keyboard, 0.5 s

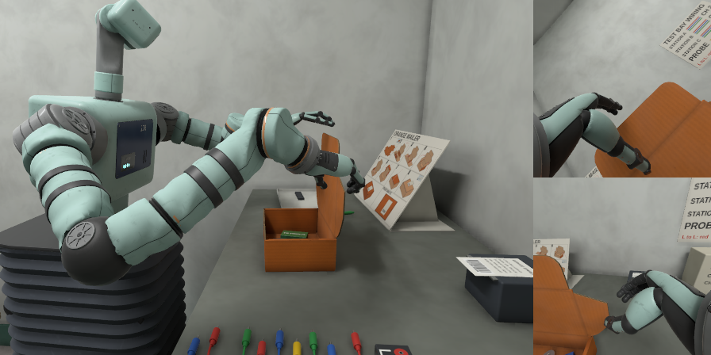R 133 152 658, 19 68 71, 97 -3 -24, 35, tips 13 15 104, 17 63 105, 3 63 105. L 125 89 871, 81 57 -13, -56 82 9, 81, tips 12 10 103, 18 -89 104, 3 -90 105. Base. Camera 368, 0 20 98, 100 0 0

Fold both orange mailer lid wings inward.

R> d1 s15 e1 L> d4 s15 e1 x1 B -4 4 0.7
